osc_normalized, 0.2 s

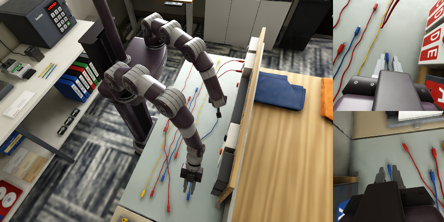R 469 -474 76, 5 -65 -76, -100 -9 1, 23. L 469 85 77, -10 64 -77, 99 17 1, 23. Base. Camera 537 -629 1031, -29 47 -84, 92 36 -12

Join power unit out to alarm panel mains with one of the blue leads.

[0.005, -0.011, -0.063, 0.001, 0.001, 0.007, 0.51, 0.000, 0.018, -0.065, 0.000, 0.000, 0.000, 0.51, 0.000, 0.000, 0.000]
